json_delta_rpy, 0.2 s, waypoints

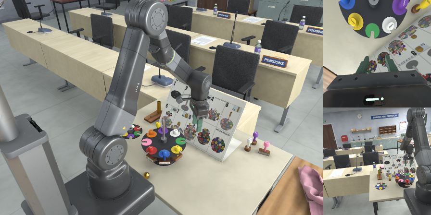R 511 -48 166, 0 1 -100, 55 83 0, 48. Base. Camera -223 -562 850, 59 59 -55, 70 -71 -2

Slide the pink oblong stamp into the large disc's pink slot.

{"arm": {"position": {"x": 28.1, "y": -60.3, "z": 7.3}, "rotation": {"roll": -0.7, "pitch": -0.2, "yaw": -21.5}}, "base": {"forward": 0.0, "left": -0.1, "turn_left": 0.0}}
